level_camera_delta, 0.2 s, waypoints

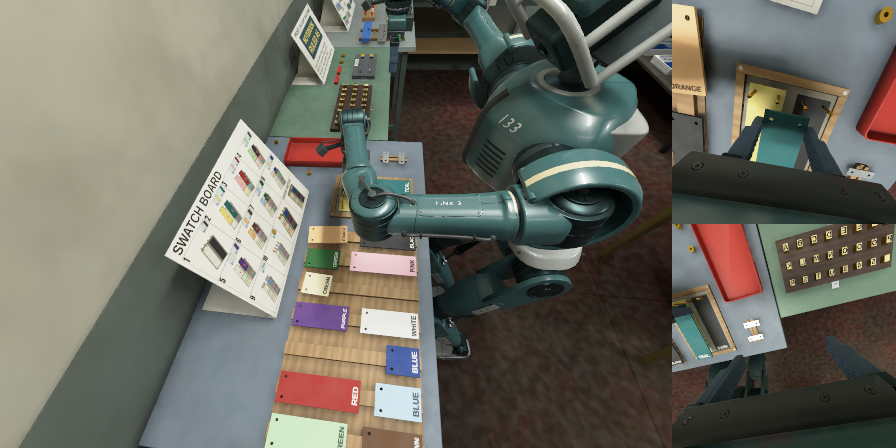R 149 427 950, 0 100 1, 13 -1 99, 110. L 19 649 655, 1 100 -1, 13 1 99, 57. Base. Camera 1515, -4 79 61, 100 5 0

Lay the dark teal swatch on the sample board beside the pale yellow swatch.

R500500500 L502501532501500500489 B500500500
